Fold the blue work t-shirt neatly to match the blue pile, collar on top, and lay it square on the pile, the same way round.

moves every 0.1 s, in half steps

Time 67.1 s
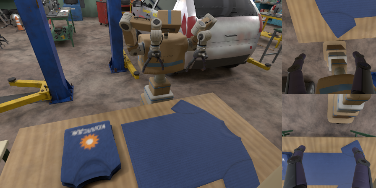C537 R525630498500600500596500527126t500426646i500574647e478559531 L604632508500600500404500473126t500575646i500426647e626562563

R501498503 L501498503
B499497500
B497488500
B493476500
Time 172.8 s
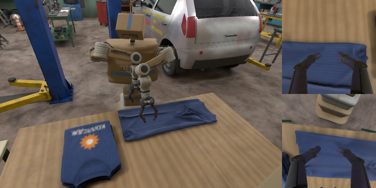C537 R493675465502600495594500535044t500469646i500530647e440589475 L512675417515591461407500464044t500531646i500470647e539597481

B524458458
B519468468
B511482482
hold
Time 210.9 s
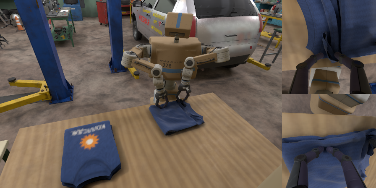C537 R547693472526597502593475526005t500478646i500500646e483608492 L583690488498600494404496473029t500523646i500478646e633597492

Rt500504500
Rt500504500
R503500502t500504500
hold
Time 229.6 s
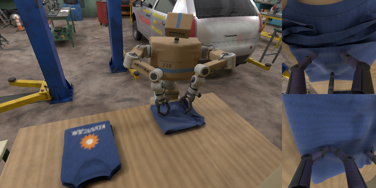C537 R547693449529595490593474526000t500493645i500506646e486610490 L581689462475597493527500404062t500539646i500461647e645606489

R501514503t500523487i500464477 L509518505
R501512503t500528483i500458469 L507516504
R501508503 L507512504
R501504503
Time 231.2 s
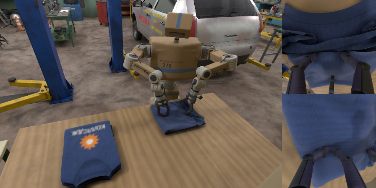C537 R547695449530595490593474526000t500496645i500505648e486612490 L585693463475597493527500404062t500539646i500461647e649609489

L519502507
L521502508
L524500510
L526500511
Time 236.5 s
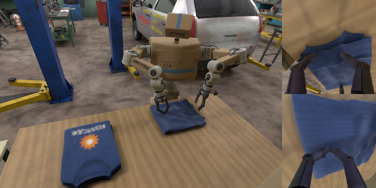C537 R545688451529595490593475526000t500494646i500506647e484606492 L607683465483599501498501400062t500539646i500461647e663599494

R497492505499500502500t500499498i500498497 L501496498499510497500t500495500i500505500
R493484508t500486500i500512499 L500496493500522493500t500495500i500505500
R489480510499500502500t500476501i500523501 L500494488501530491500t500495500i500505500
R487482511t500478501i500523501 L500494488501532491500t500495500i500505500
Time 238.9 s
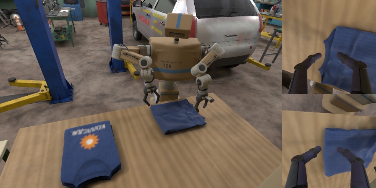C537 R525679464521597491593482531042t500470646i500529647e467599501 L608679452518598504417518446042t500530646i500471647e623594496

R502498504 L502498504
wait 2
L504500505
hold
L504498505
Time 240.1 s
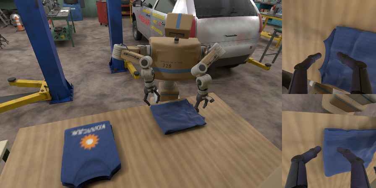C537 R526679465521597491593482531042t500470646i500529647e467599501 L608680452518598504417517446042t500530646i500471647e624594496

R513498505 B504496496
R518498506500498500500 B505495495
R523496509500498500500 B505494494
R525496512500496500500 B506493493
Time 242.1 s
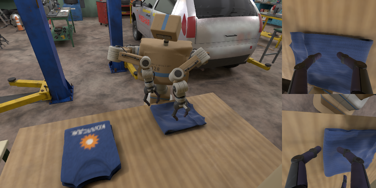C537 R525680465521597491593483531042t500470646i500529647e462597487 L569680430519598501410518459042t500530646i500471647e591594471

R544498516 B511487487
R544496516500494500500 B511487487
R541496517e534494494 B511488487
R539498516500496500500 B511489488
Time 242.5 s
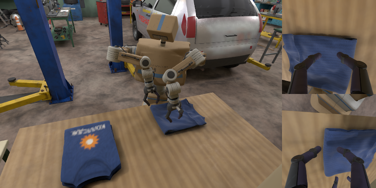C537 R525679465521597490594483531042t500470646i500529647e461597485 L557680425519598500409518463042t500530646i500471647e582594466

R539498516500494500500 B510489489
R536498514 B509490490
R533496515501496498500 B509491490
R530498513501496498500 B508492491
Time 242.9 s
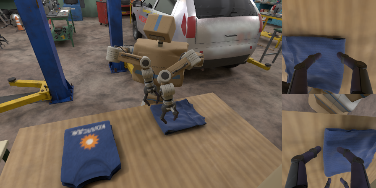C537 R525679465521597491593483531042t500470646i500529647e461597483 L549680422519598500408517465042t500530646i500471647e575594462

R528498512500496500500 B507492492
R524498510 B506493493
R522496510498498499500 B506494493
R518498508 B505495494
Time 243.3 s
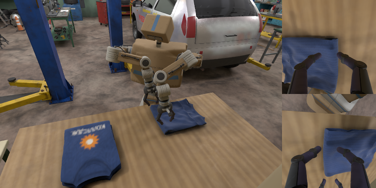C537 R525679465521597491593482531042t500470646i500529647e460597482 L543680420519598500407517467042t500530646i500471647e569594459

R515498506500498500500 B504495496
R511498504500498500500 B503496497
R507496504
R504498505
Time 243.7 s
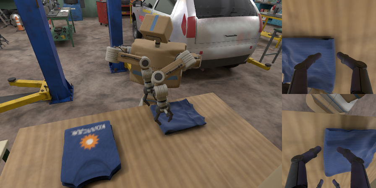C537 R525680465522597491593482531042t500470646i500529647e460597482 L541680419519598499407518468042t500530646i500471647e567594458

hold
hold
hold
Lt500502500i500499500
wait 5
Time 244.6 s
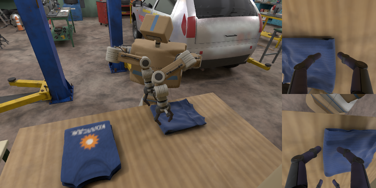C537 R525680465521597491593482531042t500470646i500529647e460597482 L541680419519598499407517468044t500531646i500471647e567594458

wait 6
L498496503
hold
hold
hold
Rt500498500i500502500
hold
hold
hold
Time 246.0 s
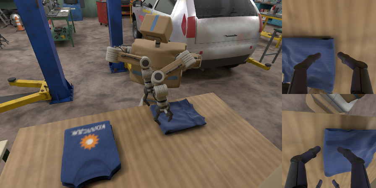C537 R525680465521597491593482531046t500469646i500531647e460597482 L541679419519598499407517468044t500531646i500471647e566594458

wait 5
R502504504 L502504504
R503510502 L502512504
R505516503 L502518504
R505520503 L502520504
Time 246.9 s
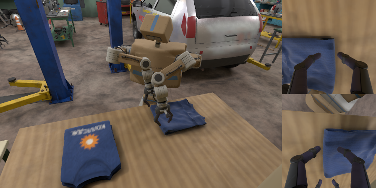C537 R526682465521597491593482532046t500469646i500531647e461598481 L541682419519598500407517468044t500531646i500471647e567595458

R505524503 L502522504
R503524502 L502524504
R503524502 L502526504
R502524504 L502524504498502499500
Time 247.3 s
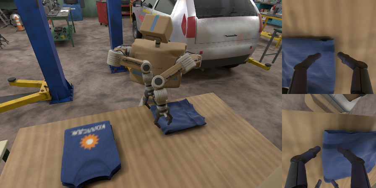C537 R527687465521597491593482531046t500469646i500531647e462602480 L541687420519598500407517468044t500531646i500471647e567598456

R503524502 L502522504
R502522504 L500520504
R501518503 L501518503e500524493
R501516503 L501518503e500524493
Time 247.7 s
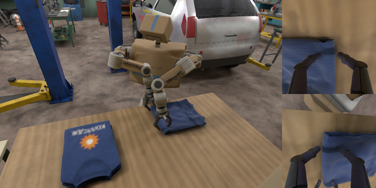C537 R527692465521597491593482532046t500469646i500531647e463606479 L541692420519598499407518469044t500531646i500471647e567602455

R501514503 L503514502e499522495
R501510503 L502510504
R499506502 L501506503
R499504502 L501504503
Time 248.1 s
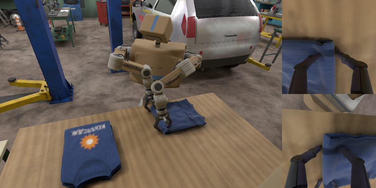C537 R527695465521597491593482531045t500469646i500531647e463607479 L541695420519598499407518469044t500531646i500471647e567604454

L501502503
R501502503t500499501
Rt500498502 L502500504t500501501
Rt500497502
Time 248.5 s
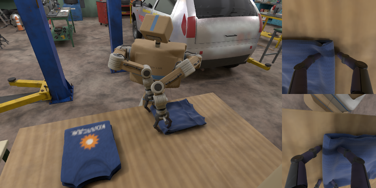C537 R527695465521597490593483531045t500469646i500531647e463607479 L541695420519598499407518469044t500531646i500471647e567605454

hold
Rt500506500i500495500 Lt500495500i500505500
R503504502 L504502505
R507504504t500506500i500495500 L509500505t500494500i500505500
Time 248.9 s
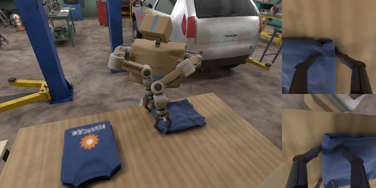C537 R527695465521597490593483531037t500473646i500528647e464607479 L541695420519598499407517469037t500528646i500474647e567604454

R509502505t500506500i500494500 L510500506t500495500i500505500
R510500506t500506500 L510498506t500495500i500505500
R510500506t500506500i500494500 L509498505t500495500i500505500
R509500505t500506500i500494500 L509498505t500495500i500505500
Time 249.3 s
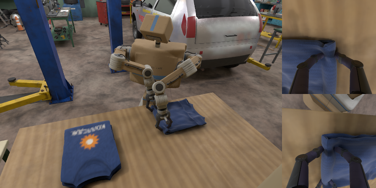C537 R529695466521597491593483532026t500479647i500522647e465608479 L543695420519598499407518469026t500522646i500479647e569604454

R506500506t500506500i500494500 L509498505t500494500i500505500
R506498506t500507500i500494500 L509498505t500494500i500505500
R507498504t500507499i500494499 L507498504t500494500i500505500
Rt500507499i500494499 L507498504t500494500i500506500
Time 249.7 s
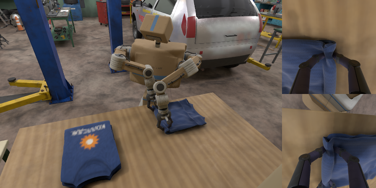C537 R530695466521597491593482531014t500487646i500518647e466608479 L544695421519598499407518469016t500515647i500483647e570603453

R504500505t500507499i500494499 L504498505t500494500i500505500
R504500505i500494500 L504498505t500494500i500506500
Rt500506500 Lt500493499i500506499
Rt500502499i500498499 Li500507499
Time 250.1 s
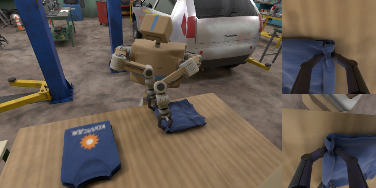C537 R531695466522597491593482531009t500490647i500516648e466608479 L545695421519598499407518469010t500512648i500485648e571602453

Rt500514494i500481492 Lt500491496i500511496
Rt500524486i500466481 Lt500480490i500527486
Rt500530481i500458472 Lt500471483i500540475
Ri500459473 Lt500470481i500542471
Ri500460474 Li500540473
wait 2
R501494503 L502494501499500502500
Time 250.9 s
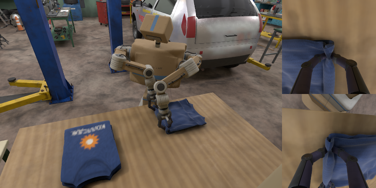C537 R531695466522597491593482531003t500493646i500512645e466608479 L545695421519598499407518469003t500508646i500489646e571603453

R499486502499500502500 L502486501
R499480502 L501480503
R501476503498500503500 L501476503501500503500
R499472502 L501472503
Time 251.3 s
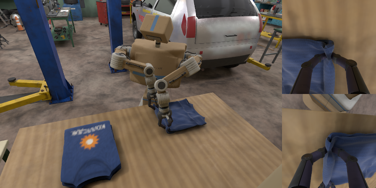C537 R531692466520597490593484532003t500493646i500512645e467606479 L545692421518598499406516469003t500508646i500489646e573600453

R499468502500500504500 L502468501498500503500
R497466501 L499466502498500503500
R500464500500500504500 L499462502
R497462501 L499462502498500503500
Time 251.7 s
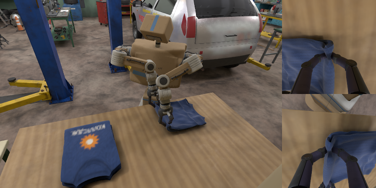C537 R531686466518598490594486532003t500493646i500512645e468601481 L545686421516599498406514469003t500508646i500489646e575596453

R499460502498500503500e506468510 L499460502
R499460502498500503500 L499460502500500504500
R499460502500500504500 L499460502
R500462500500500504500 L502462501500498504500
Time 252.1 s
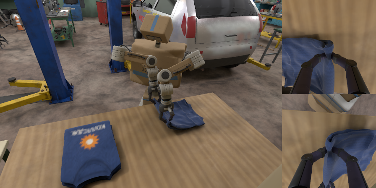C537 R530678466515598489594489532003t500492646i500512645e469595483 L544678420513599497406511469003t500508646i500489646e577591454

R498464499498500503500 L499464502
R499466502498500503500 L499466502498500503500
R499466502 L499466502
R499470502499500502500 L501470503499500502500
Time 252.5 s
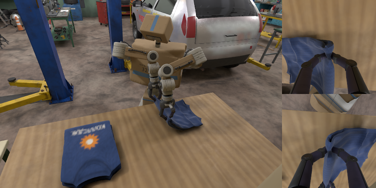C537 R530672465513598488594491532003t500492646i500512645e470590485 L544672420510599496406509468003t500508646i500489646e579587456

R499474502499500502500e506474513 L499472502499500502500
R497478501498500503500e508472514 L499478502
R499482502e506476513 L501482503499500502500
R499488502
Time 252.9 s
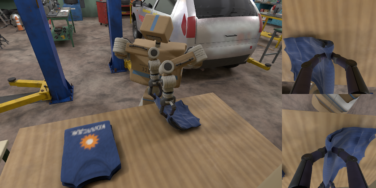C537 R530667465512598487595493532003t500492646i500512645e472585487 L544667420509599495405507468003t500508646i500489646e580584457

L501494503
hold
hold
hold
hold
R498498503
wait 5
R498496503
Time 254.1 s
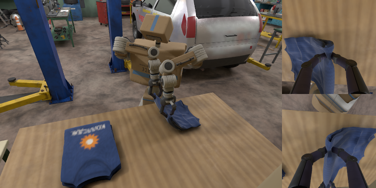C537 R530666465512598487595493532003t500492646i500512645e471584488 L544666420509599495405507468003t500508646i500489646e580584457

R498492503 L498492503
R499482502e499498495 L498482503e495490501
R499472502e498492492 L500470504e495478501
R498462503e500480493 L501462503e496468500
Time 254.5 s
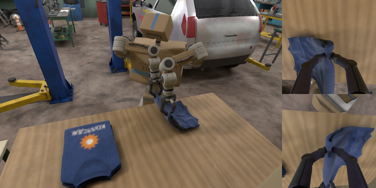C537 R530662465512598487595493532003t500492646i500512645e471583487 L544662420509599495405507468003t500508646i500489646e580581457

R498456503e500470496 L501456503e495464501
R501448503e501464498 L501446503e493458505
R501440503e500462500 L501440503e491456507
R500444504e500462500 L501444503e493458505
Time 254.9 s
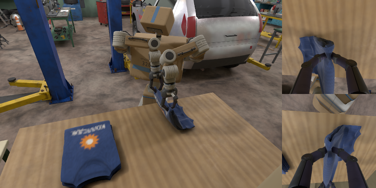C537 R530651465512598487595493532003t500492646i500512645e471576487 L544651420509600495405507468003t500508646i500489646e579572458

R498450503e500462500 L501450503e493460505
R499456502e500464500 L498456503e494462503
R499456502e501466498 L498454503e494462503
R499454502e501464498 L500454504e495462501
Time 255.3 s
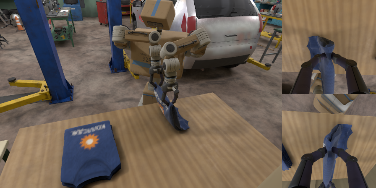C537 R530642465512599487595493532003t500492646i500512645e471568487 L544642420509600495405507468003t500508646i500489646e579563459

R498452503e500462500 L501454503e495462501
R500458504e501464498 L501458503e495464501
R498454503e501464498 L500454504e495462501
R499452502e501462498 L500452504e495460501
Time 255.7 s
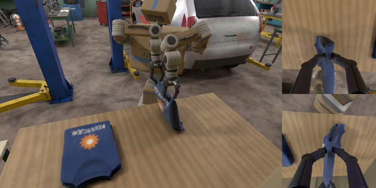C537 R530633465511599487595493532003t500492646i500512645e471560487 L544633420509600495405507468003t500508646i500489646e579555459

R499450502e500460500 L500450504e494458503
R501454503e501462498 L501454503e492462502
R500454504e501464498 L501454503e493464500
R498454503e499462497 L500454504e493462500
